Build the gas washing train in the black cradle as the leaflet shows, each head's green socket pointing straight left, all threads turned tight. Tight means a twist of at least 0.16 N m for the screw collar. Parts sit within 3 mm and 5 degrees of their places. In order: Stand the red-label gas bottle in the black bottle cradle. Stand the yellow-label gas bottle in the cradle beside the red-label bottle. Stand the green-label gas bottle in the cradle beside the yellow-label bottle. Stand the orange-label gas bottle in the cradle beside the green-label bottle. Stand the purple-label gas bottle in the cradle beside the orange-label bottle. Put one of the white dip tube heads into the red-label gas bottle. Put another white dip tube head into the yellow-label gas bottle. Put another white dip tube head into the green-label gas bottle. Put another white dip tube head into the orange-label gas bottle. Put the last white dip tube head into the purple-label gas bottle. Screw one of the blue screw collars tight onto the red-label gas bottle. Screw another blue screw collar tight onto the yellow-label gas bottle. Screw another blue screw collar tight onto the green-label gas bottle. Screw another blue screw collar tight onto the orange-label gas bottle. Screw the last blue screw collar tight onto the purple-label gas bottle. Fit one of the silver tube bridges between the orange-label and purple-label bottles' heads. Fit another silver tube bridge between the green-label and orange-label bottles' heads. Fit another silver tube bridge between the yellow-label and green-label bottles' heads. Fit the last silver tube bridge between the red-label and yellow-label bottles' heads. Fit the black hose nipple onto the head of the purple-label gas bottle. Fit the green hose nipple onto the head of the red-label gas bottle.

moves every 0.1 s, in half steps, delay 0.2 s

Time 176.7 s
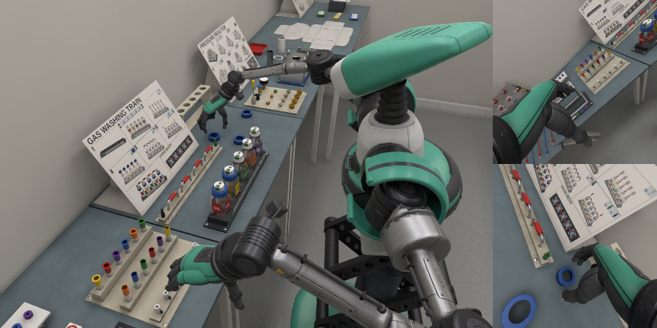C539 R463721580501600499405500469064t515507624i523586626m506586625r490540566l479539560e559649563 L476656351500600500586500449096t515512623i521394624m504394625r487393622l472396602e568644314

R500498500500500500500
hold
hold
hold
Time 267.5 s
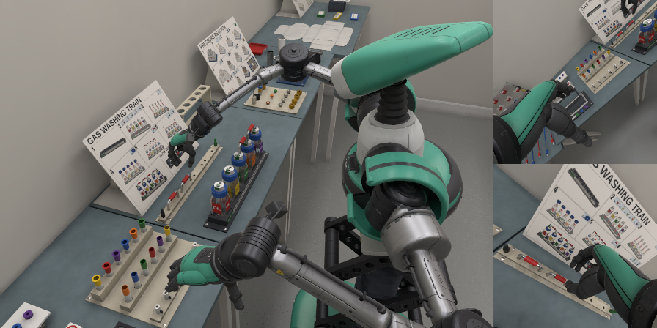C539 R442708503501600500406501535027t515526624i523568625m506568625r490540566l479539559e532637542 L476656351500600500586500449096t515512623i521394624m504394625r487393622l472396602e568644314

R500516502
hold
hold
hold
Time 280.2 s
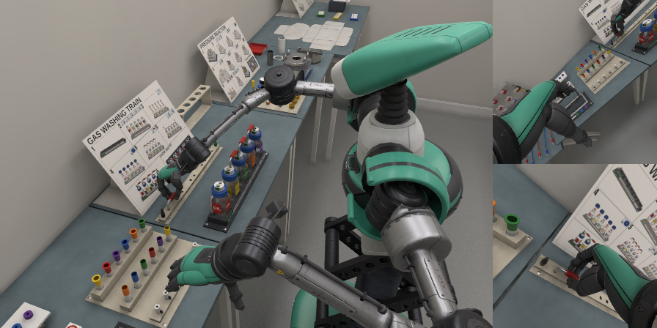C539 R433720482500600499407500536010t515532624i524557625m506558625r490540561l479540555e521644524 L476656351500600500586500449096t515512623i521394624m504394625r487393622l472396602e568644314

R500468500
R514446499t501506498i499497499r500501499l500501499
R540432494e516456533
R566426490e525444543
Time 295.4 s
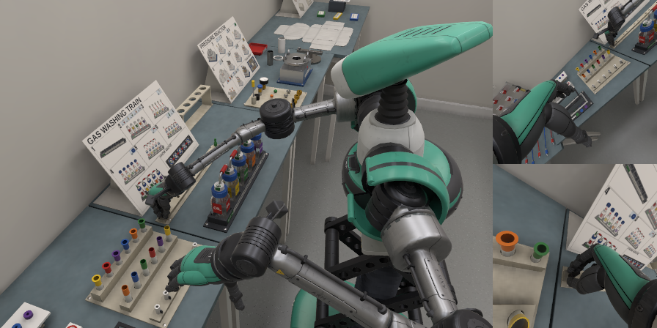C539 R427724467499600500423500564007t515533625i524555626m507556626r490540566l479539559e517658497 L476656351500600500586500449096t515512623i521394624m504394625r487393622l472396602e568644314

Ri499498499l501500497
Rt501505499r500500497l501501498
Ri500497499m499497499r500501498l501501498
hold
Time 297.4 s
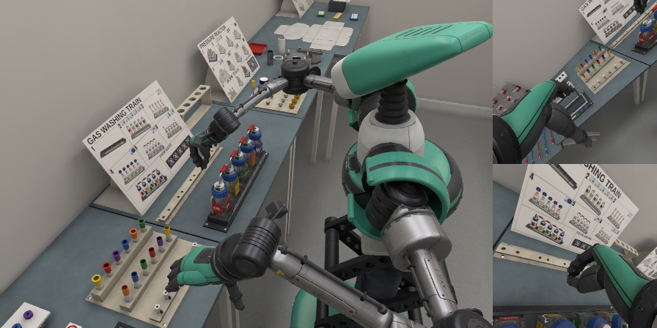C539 R462697502498600500423499564005t515536625i524555626m506557626r490542560l479540555e542647552 L476656351500600500586500449096t515512623i521394624m504394625r487393622l472396602e568644314

R580454583e601476560
R580456581
R582456581
R582454583
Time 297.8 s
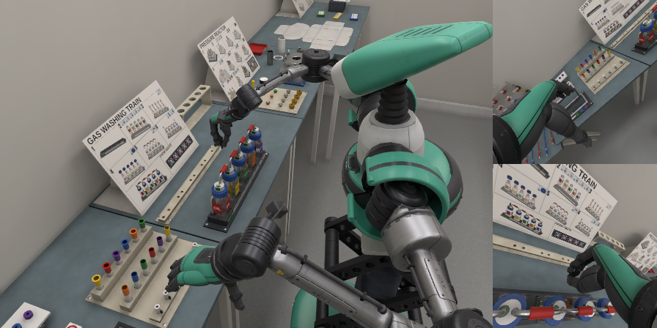C539 R478688518498600500423499564005t515536625i524555626m506557626r490542560l479540555e562643564 L476656351500600500586500449096t515512623i521394624m504394625r487393622l472396602e568644314

R582454583
R580460581
R569492570
R553528555
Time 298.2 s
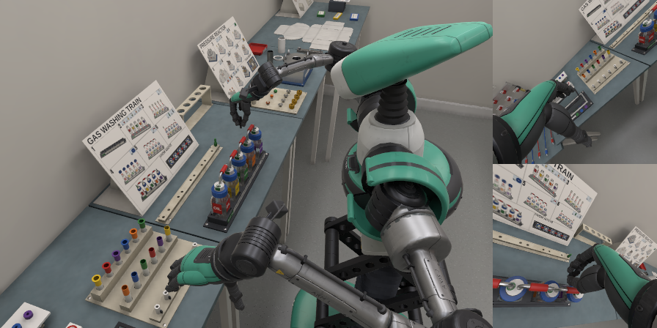C539 R494679535499600500423499564005t515536625i524555626m506557626r490542560l479540555e586641569 L476656351500600500586500449096t515512623i521394624m504394625r487393622l472396602e568644314

R530554530
R509554512500500498500
R500536500
Rt500505498i499496498
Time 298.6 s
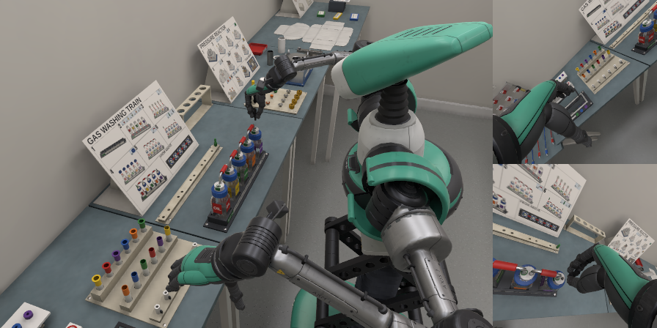C539 R503685544499600500423500564005t515536625i524555626m506557626r490542560l479540555e598642569 L476656351500600500586500449096t515512623i521394624m504394625r487393622l472396602e568644314

hold
hold
hold
hold
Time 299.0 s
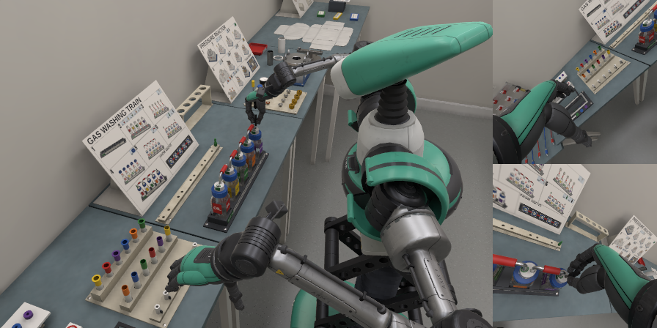C539 R503688544500600500423500564005t515535625i524554625m506557626r490542560l479540555e598642569 L476656351500600500586500449096t515512623i521394624m504394625r487393622l472396602e568644314

hold
R498502500
R498504499498500500500
R498508499
R500508500
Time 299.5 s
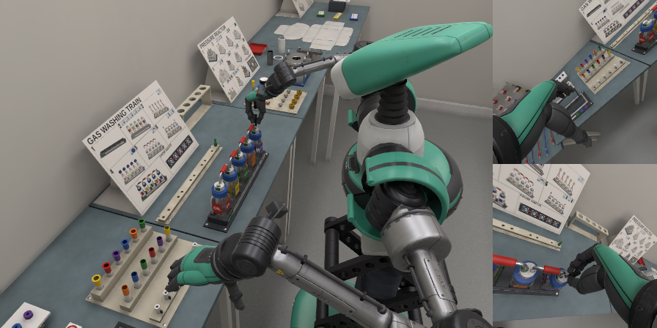C539 R503688544500600500423500564005t515535624i524554625m506557626r490542560l479540555e598642569 L476656351500600500586500449096t515512623i521394624m504394625r487393622l472396602e568644314

R500508500
hold
R500504500
hold
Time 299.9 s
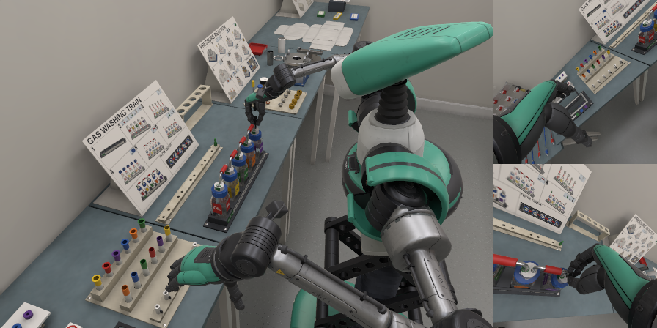C539 R503690544500600499423501564005t515535624i524554625m506557626r490542560l479540555e598642569 L476656351500600500586500449096t515512623i521394624m504394625r487393622l472396602e568644314

R500504500
R500502500
R500504500
R500504500
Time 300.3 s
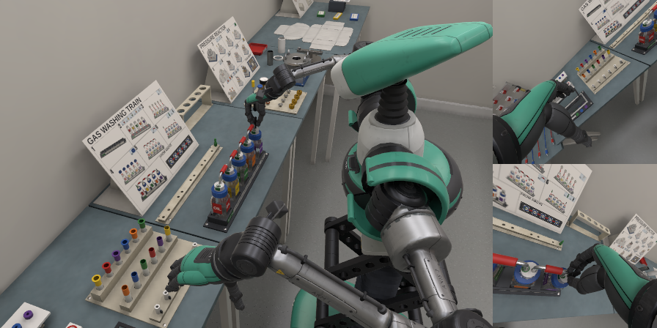C539 R503690544500600499423501564005t515535624i524554625m506557626r490542560l479540555e598642569 L476656351500600500586500449096t515512623i521394624m504394625r487393622l472396602e568644314

R500506500
R500506500
R500506500
R500506500t501504499i499498500
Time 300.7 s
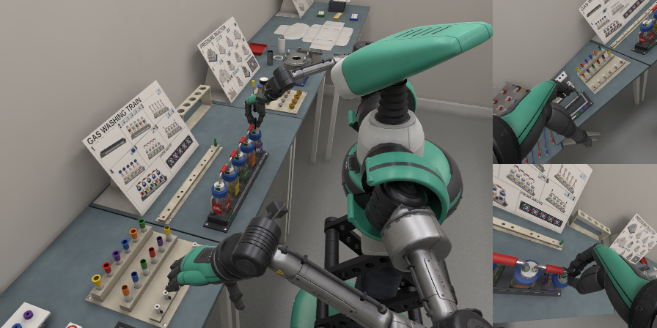C539 R503691544500600499423501564005t515535624i524554625m506557626r490542560l479540555e598643569 L476656351500600500586500449096t515512623i521394624m504394625r487393622l472396602e568644314

Rt500502500i500499500m500499500
Rt500499500i500501500m500501500
Rt500499500m500502500
Rt500498500i500502500m500502500
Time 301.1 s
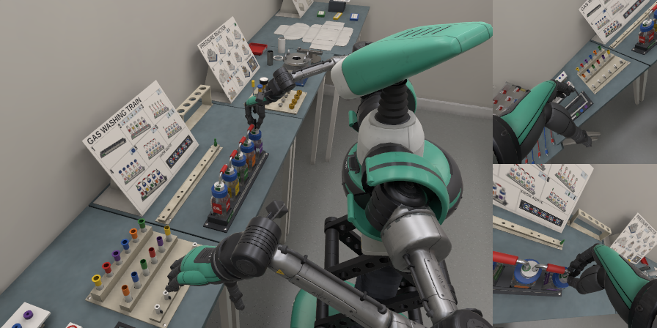C539 R503692544500600499423501564006t515535625i524555626m506557626r490542560l479540555e598643569 L476656351500600500586500449096t515512623i521394624m504394625r487393622l472396602e568644314

Rt500497500i500503500m500503500
Rt500495500i500507500m500506500r500500501l500500501
Rt500494500i500509500m500508500r500500502l500500502
Rm500506500r500500503l500500503
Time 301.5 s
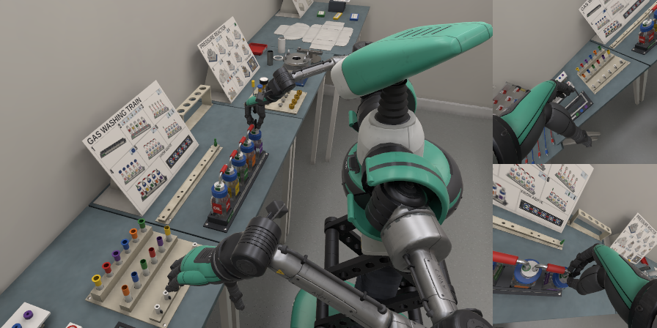C539 R503692544500600499423501564011t515532625i524557625m506560626r490542560l479540555e598643569 L476656351500600500586500449096t515512623i521394624m504394625r487393622l472396602e568644314

Rl500500502
Ri500502500r500500502l500500502
Rr500500502
hold
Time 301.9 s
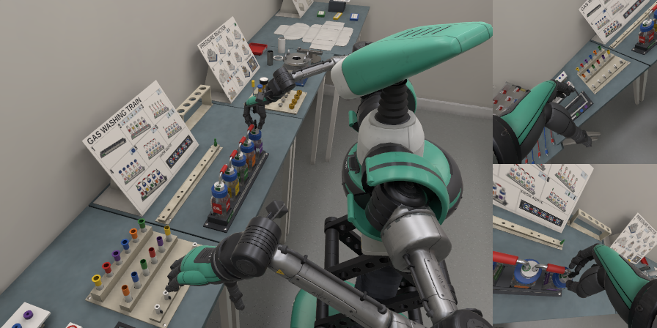C539 R503692544500600499423501564024t515527625i524565625m506567626r490542563l478540557e598643569 L476656351500600500586500449096t515512623i521394624m504394625r487393622l472396602e568644314

Rr500499501l500500501
Rr500499501
hold
Rr500499501l501499501
hold
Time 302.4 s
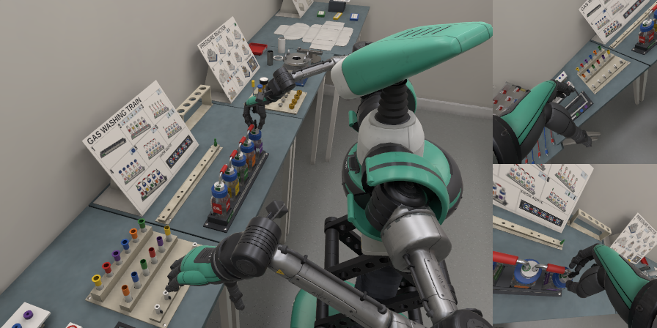C539 R503692544500600499423501564025t515527625i524566625m506567626r490540566l479539559e598643569 L476656351500600500586500449096t515512623i521394624m504394625r487393622l472396602e568644314

R500484500500498500500
R500454500500496500500
R488434511500488500500
R467434533500474500500
R445466551500464500500
R427514563500460500500
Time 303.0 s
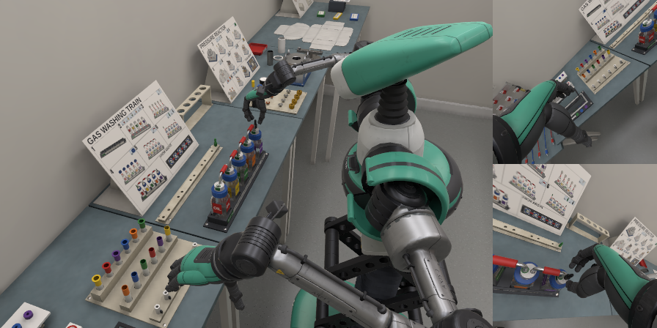C539 R501683545500600499420501560025t515527625i524566625m506567626r490540566l479539560e598642569 L476656351500600500586500449096t515512623i521394624m504394625r487393622l472396602e568644314

R416552562502460500500
R410568553502460501500
R404570538501462504500e430510501
R400570527501462504500e419510495
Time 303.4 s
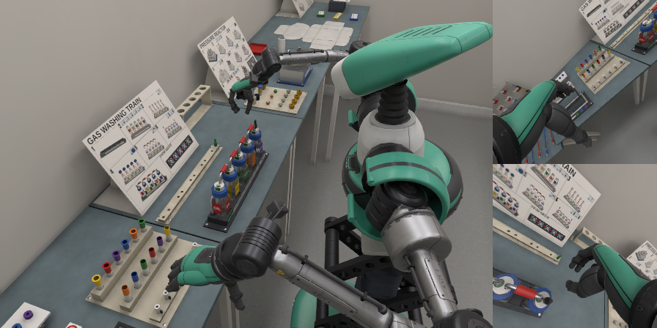C539 R486686557501600499407501536025t515527625i524566625m506567626r490540566l479539560e590643569 L476656351500600500586500449096t515512623i521394624m504394625r487393622l472396602e568644314

R410574518503466503500
R433594510502470501500
R461596508500480502500
R483582504500488502500
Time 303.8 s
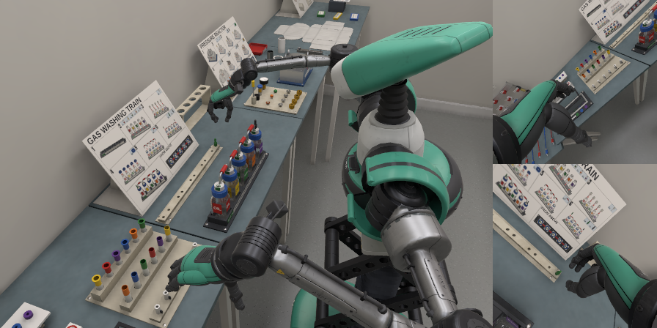C539 R468701562500600500401500511025t515527625i524566625m506567626r490540566l479539560e574646568 L476656351500600500586500449096t515512623i521394624m504394625r487393622l472396602e568644314

R496552501
R502526500
hold
hold
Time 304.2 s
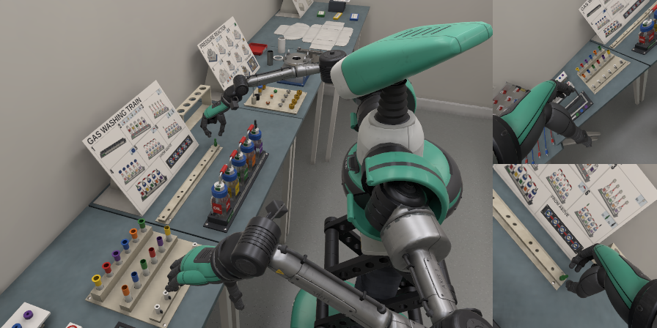C539 R464715563500600500400500503025t515527625i524566625m506567626r490540566l479539560e571649567 L476656351500600500586500449096t515512623i521394624m504394625r487393622l472396602e568644314

hold
hold
R500518498t501503499i500499500m500498499
R499536496t501507499i499497500m500496499r500501498l500500498
R499546496t500502500i500499500m500499500r500501500l500500499
